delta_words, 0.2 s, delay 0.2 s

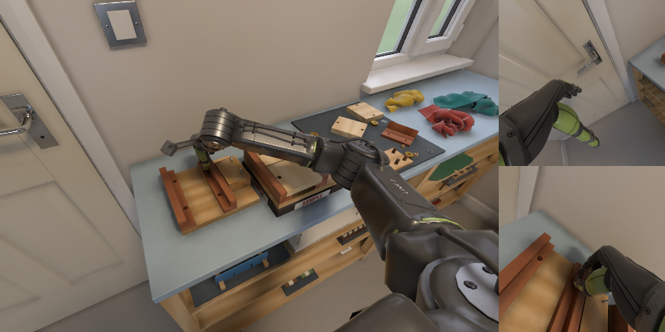R -130 446 481, -3 100 7, -48 -8 88, 0, tips 16 36 124, 16 59 125, 6 44 69, -10 41 61, -22 40 55. L -500 195 177, 1 100 0, 45 0 -89, 96, tips 15 12 123, 21 -106 124, 4 -106 125, -13 -107 122, -28 -104 102. Base. Camera 512, 0 69 73, 100 0 0

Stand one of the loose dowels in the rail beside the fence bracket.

R down 1 open 8t500493500i499504500m500501500r500499500l500500501 L right 0t500499500 B500500500
